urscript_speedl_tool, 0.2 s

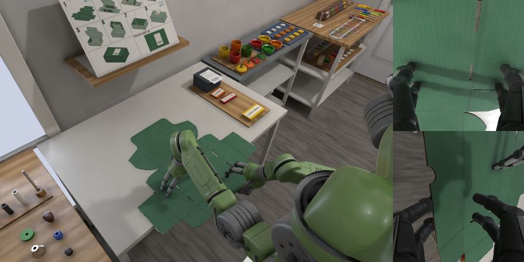R 177 870 563, -52 79 33, -56 -60 56, 52, tips 19 -37 147, 18 31 146, -18 31 147, -18 -32 146. L -43 886 569, -8 99 8, -70 0 -71, 126, tips 18 75 146, 18 -75 146, -18 -73 147, -18 73 147. Base. Camera 1703, 2 72 69, 100 -3 0

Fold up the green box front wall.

speedl(in_tool([0.008, 0.159, -0.025, 0.69, 0.00, 0.09]), a=5) # right
rq_move(182) # right
set_thumb([0.000, 0.005, 0.002]) # right
set_index([0.000, 0.000, 0.000]) # right
set_middle([0.000, 0.000, 0.000]) # right
set_ring([0.000, 0.000, 0.000]) # right
speedl(in_tool([0.002, -0.001, -0.002, 0.00, 0.00, 0.00]), a=5) # left
rq_move(15) # left
set_thumb([0.000, 0.000, 0.000]) # left
set_index([0.000, 0.000, 0.000]) # left
set_middle([0.000, 0.000, 0.000]) # left
set_ring([0.000, 0.000, 0.000]) # left
set_base([0.000, 0.000, 0.00])
